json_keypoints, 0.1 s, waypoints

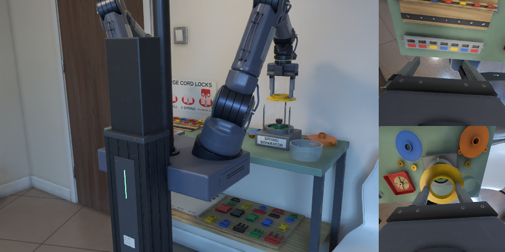R 455 -200 209, 0 0 -100, 1 -100 0, 67. L 332 415 197, 0 0 -100, 0 -100 0, 110. Base. Camera -914 -741 442, 78 57 -24, 58 -81 -2
{"right": {"points": [455.3, -200.5, 328.9, 454.7, -156.8, 209.0, 455.3, -243.7, 208.8]}, "left": {"points": [332.3, 415.5, 316.6, 332.1, 350.4, 196.7, 332.1, 480.4, 196.6]}, "base": [0.0, 0.0, 0.000]}

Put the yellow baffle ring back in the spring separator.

{"right": {"points": [458.7, -195.0, 311.1, 458.8, -156.2, 191.4, 458.8, -232.0, 190.8]}, "left": {"points": [331.9, 415.7, 316.9, 331.7, 350.6, 196.9, 331.7, 480.6, 196.9]}, "base": [0.8, 0.7, 0.000]}
